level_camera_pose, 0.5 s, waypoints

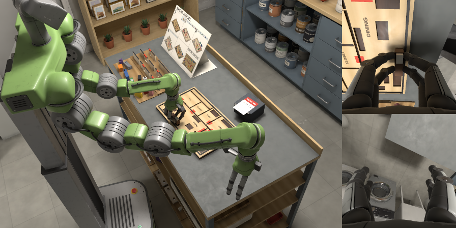R 164 1055 639, 0 100 0, 61 0 79, 126, tips 18 -74 147, 18 74 147, -18 74 147, -18 -74 147. L -101 1289 1178, 0 100 -1, -86 0 -52, 15, tips 18 15 146, 18 -15 146, -18 -15 146, -18 15 146. Base. Camera 1353, -7 73 68, 100 10 0
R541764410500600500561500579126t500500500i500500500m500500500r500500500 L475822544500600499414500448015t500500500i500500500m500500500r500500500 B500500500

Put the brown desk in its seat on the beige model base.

L475823544500600499414500448000t500488495i500518493m500518492r500482492
